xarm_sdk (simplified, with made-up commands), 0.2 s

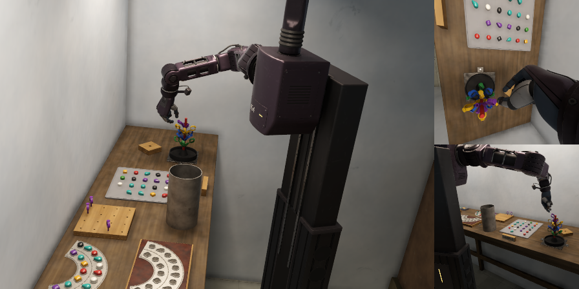R 224 -538 1038, -54 -44 -72, 70 24 -68, 6, tips 13 26 105, 13 52 105, 6 37 62, -8 34 55, -18 33 50. Base. Camera 683 1199 1740, -32 -86 -41, -95 31 10
arm.set_servo_cartesian([224.3, -538.1, 1038.5, -136.7, 10.0, 118.5])
arm.set_gripper_position(61)
arm.move_thumb(12.8, 26.2, 104.8)
arm.move_index(13.1, 52.3, 105.3)
arm.move_middle(5.6, 36.9, 62.0)
arm.move_ring(-7.9, 33.6, 55.2)
arm.move_little(-18.0, 32.9, 50.3)
base.move(0.0, 0.0, 0.0)

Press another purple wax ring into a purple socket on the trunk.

arm.set_servo_cartesian([264.6, -510.2, 1028.8, -145.2, 11.7, 113.9])
arm.move_thumb(12.9, 26.0, 104.4)
arm.move_index(12.9, 52.7, 105.2)
arm.move_middle(5.6, 36.9, 62.1)
arm.move_ring(-8.0, 33.6, 54.8)
arm.move_little(-17.9, 32.9, 50.4)
base.move(-0.2, -0.1, 0.0)
